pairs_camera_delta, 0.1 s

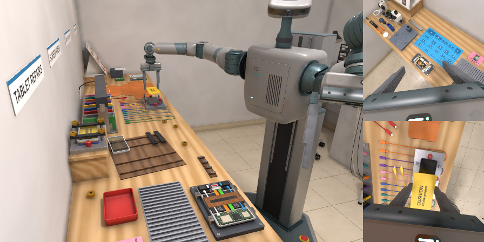R -199 -223 1793, 0 92 38, 95 -11 27, 74. L 292 87 465, -20 98 -7, -91 -16 37, 128. Base. Camera 1361, 1 -92 -39

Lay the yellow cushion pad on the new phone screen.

R: position x=-4 y=+7 z=+54 rotation rx=+0.5 ry=+0.1 rz=+0.6 grip=-6 | L: position x=+0 y=+0 z=+0 | base forward=+0 left=+0 turn_left=+0.0
